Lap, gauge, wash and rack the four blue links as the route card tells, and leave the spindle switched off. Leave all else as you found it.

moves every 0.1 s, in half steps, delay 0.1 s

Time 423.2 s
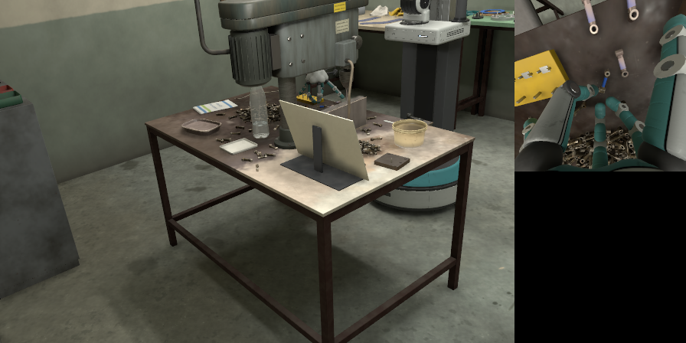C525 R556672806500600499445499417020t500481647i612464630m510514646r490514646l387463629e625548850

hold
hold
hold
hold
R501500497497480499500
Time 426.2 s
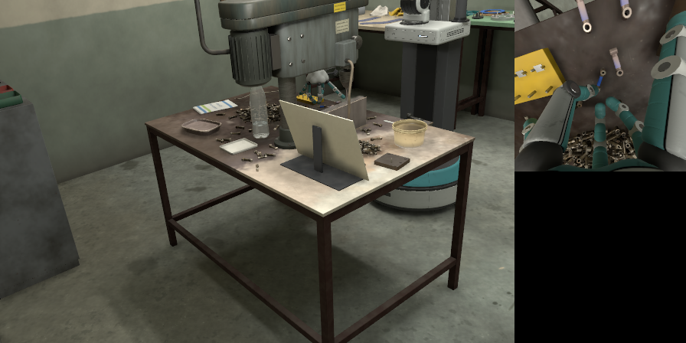C525 R557672803500600500445500416020t500482647i613463629m510514646r490514646l387463629e626548849

hold
hold
hold
hold
hold
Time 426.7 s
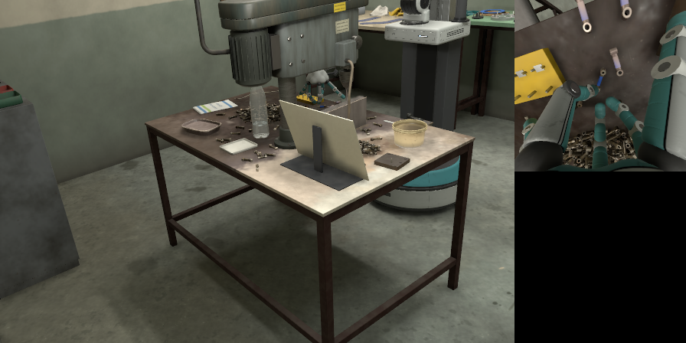C525 R557672803500600500445500417020t500482647i613463629m510514646r490514646l387463629e626549849

hold
hold
hold
hold
hold
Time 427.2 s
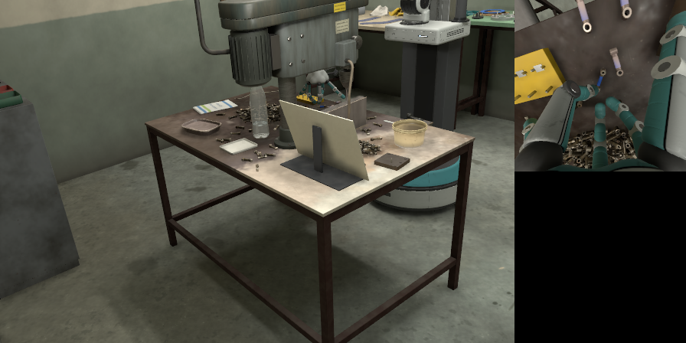C525 R557672803500600500445500416020t500482647i613463629m510514646r490514646l387463629e626549849

hold
hold
R496502499491500505500
R490508497485500511500
R490514497485500511500
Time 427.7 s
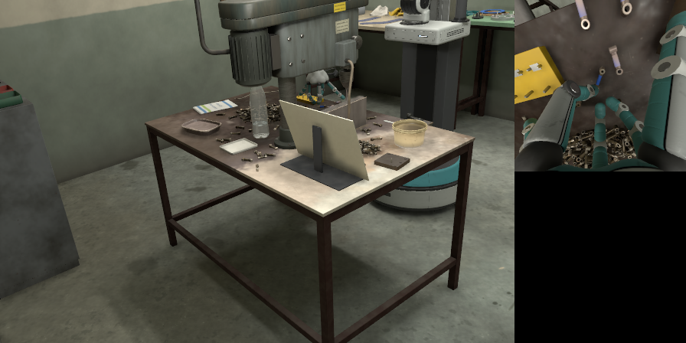C525 R556672803497600496445495417020t500482647i613463629m510514646r490514646l387463629e626548850

R494518496488500508500
R496514499493500504500
R499508504
R501506508
R502504512
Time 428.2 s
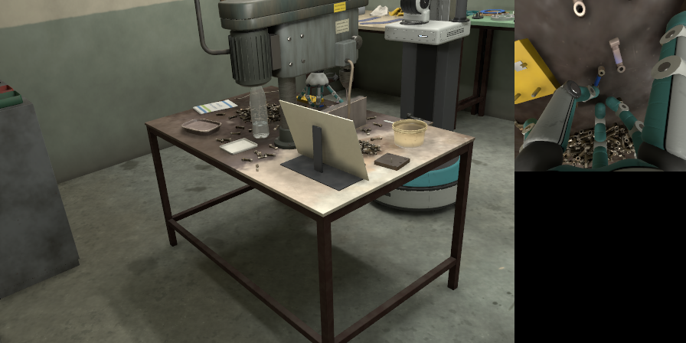C525 R554675802492599489446486417018t500484645i613463629m510514646r490514646l387463629e625547851

R501504515t500496502
R501502515
R501498515t500494503
R500494513t500494503
R503482508503500497500t500499500
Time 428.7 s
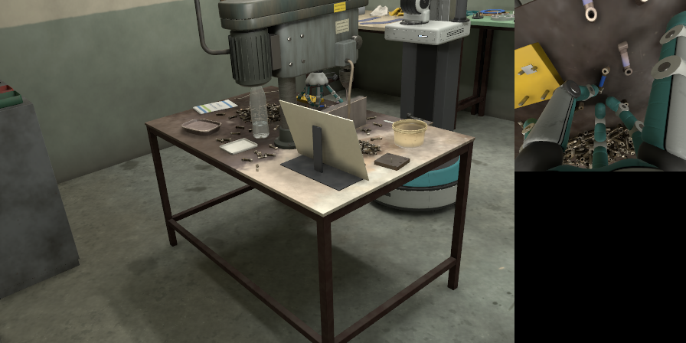C525 R554676805492599489446486417020t500481647i613463629m510514646r490514646l387463629e625546852

R506474506507500496500t500501499
R511480507514500491500t500502499
R513488508517500488500
R508494506512500492500
hold
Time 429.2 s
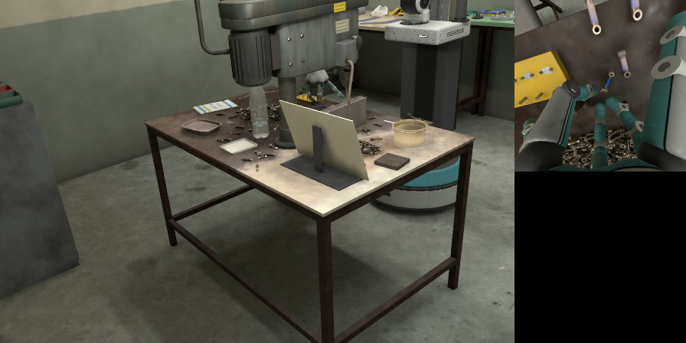C525 R557672807499600499445499416020t500481647i613463629m510514646r490514646l387463629e625546851

hold
hold
hold
hold
hold
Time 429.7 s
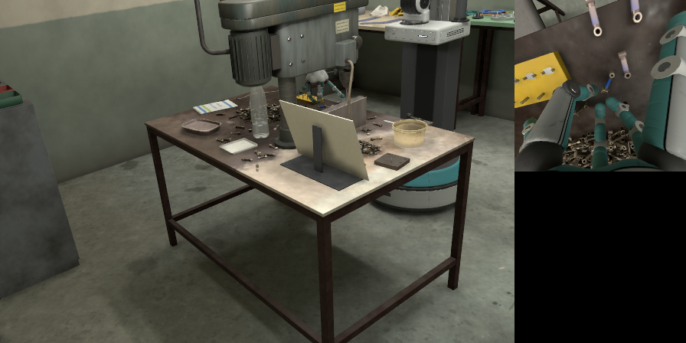C525 R557671807500600500445500416020t500481647i613463629m510514646r490514646l387463629e625547851

hold
hold
hold
hold
hold
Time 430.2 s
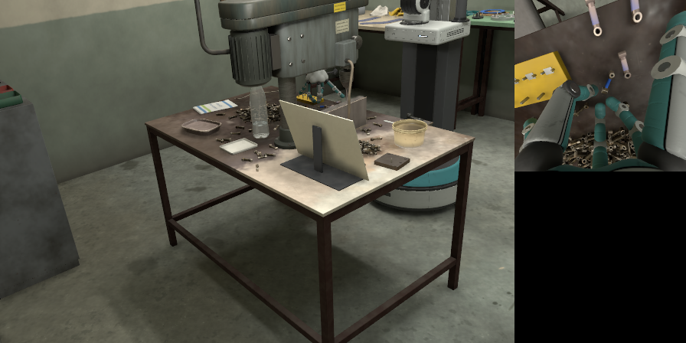C525 R557672807500600500445500416020t500481647i613463629m510514646r490514646l387463629e625547851

hold
hold
R501500496496482499500
R502502489492458501500
R504502482488438502500
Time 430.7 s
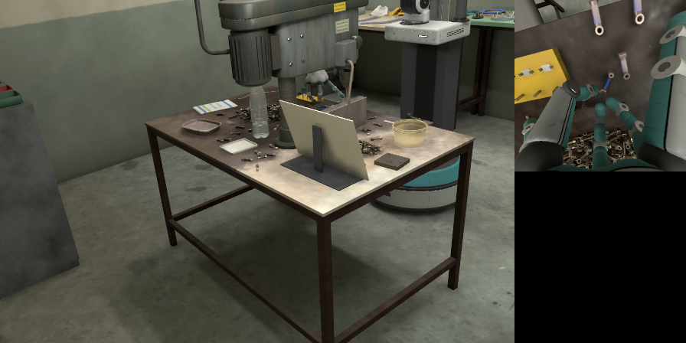C525 R557672806500600498450499414020t500481647i613463629m510514646r490514646l387463629e625547851

R504502475484424503500
R503508478486432503500
R503512484489448504500
R504512492492470503500
R502512499
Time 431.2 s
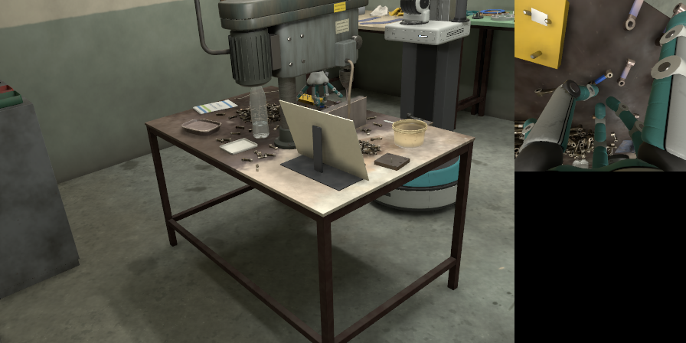C525 R558674800502599487509486401020t500481647i613463629m510514646r490514646l387463629e625549851

R501508497
R502504495500500500500
R502504493
R502502493t500497502
R502500493
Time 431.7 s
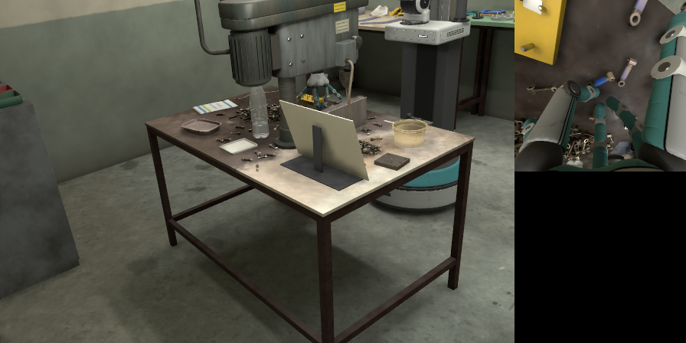C525 R558676798502599486511486402018t500484645i613463629m510514646r490514646l387463629e624550850

R501498491t500496502
R502490493
R502482495
R501476504502514499500t500501500
R500478513508534497500
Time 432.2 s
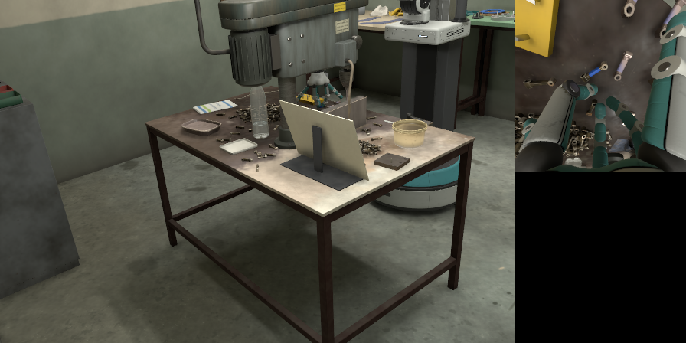C525 R558674796502599486510486401021t500480647i613463629m510514646r490514646l387463629e625550849

R498484520511556496500t500501499
R498494526515574495500t500501499
R499500528514572497500
R499500522511558501500
R498498513506536500500
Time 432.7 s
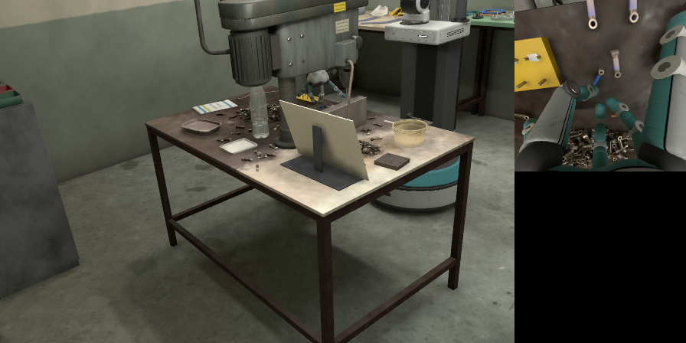C525 R557672802500600497454498411020t500482646i613463629m510514646r490514646l387463629e626548849

R500498506504514499500
hold
hold
hold
hold
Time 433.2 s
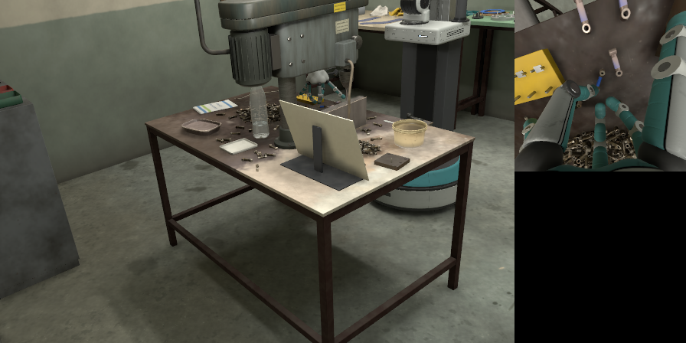C525 R557671803500600500445500417020t500482646i613463629m510514646r490514646l387463629e626549849

hold
hold
hold
hold
hold
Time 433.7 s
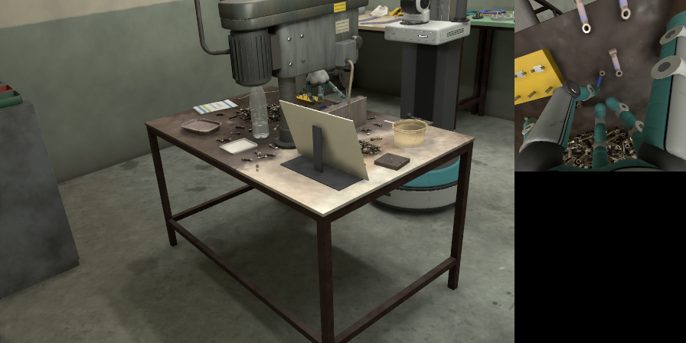C525 R557671803500600500445500416020t500482646i613463629m510514646r490514646l387463629e626549849

hold
hold
hold
R494504500492500507500
R489510498483500512500
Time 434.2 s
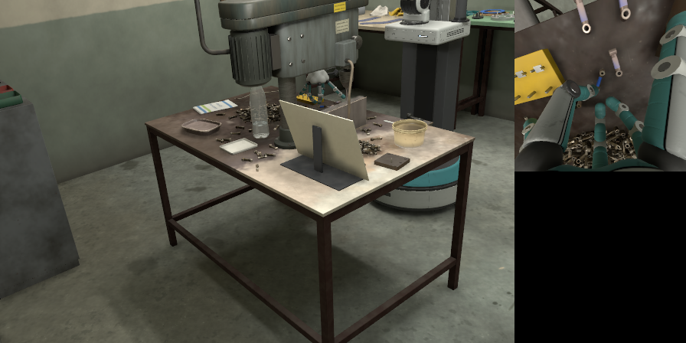C525 R557672803499600499445499416020t500482646i613463629m510514646r490514646l387463629e626549849

R490514497483500512500
R493516498488500508500
R496514501
R499510504
R501506508
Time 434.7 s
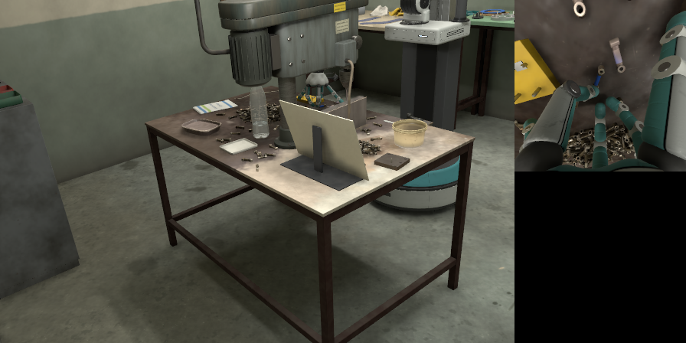C525 R554675802492599489446486417019t500483646i613463629m510514646r490514646l387463629e625547851

R502504512t500497502
R501504515
R501502515t500495503
R500500513t500494503
R501494510t500495502
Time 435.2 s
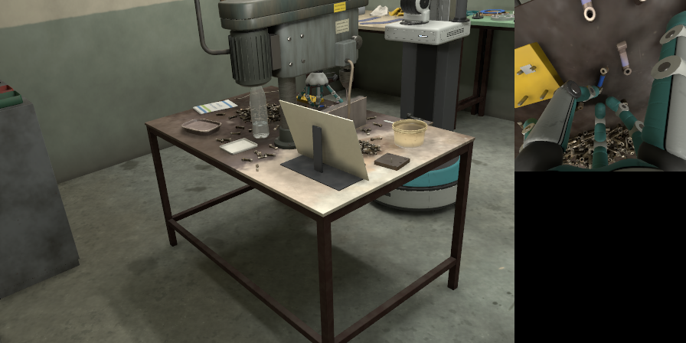C525 R554676805492599489446486417020t500482647i613463629m510514646r490514646l387463629e625547852

R503480508502500499500t500499500
R504472507507500496500t500501499
R511480507513500489500t500502499
R513488506517500488500
R508494504512500492500t500501500
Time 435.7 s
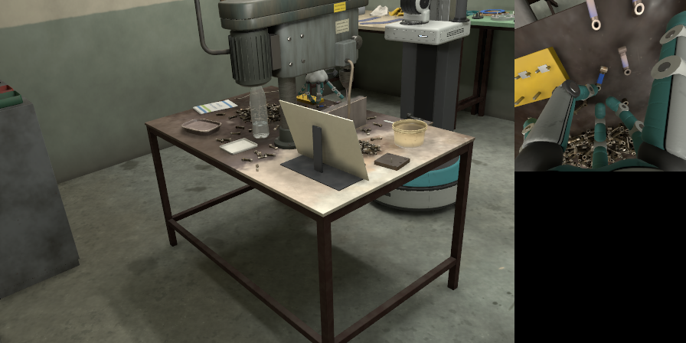C525 R556672807497600496445495417021t500481647i613463629m510514646r490514646l387463629e625545852

hold
R501498504502500499500
hold
hold
hold
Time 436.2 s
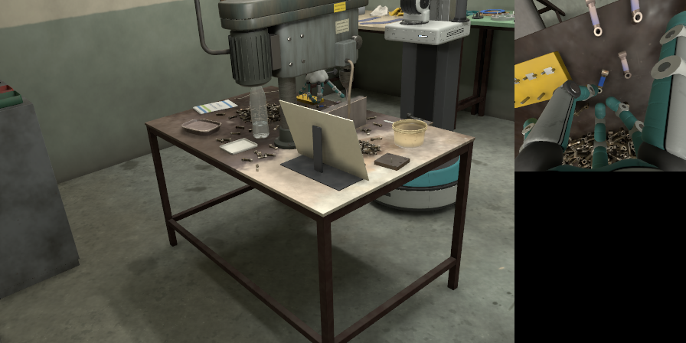C525 R557672807500600500445500416020t500481647i613463629m510514646r490514646l387463629e625547851

hold
hold
hold
hold
hold
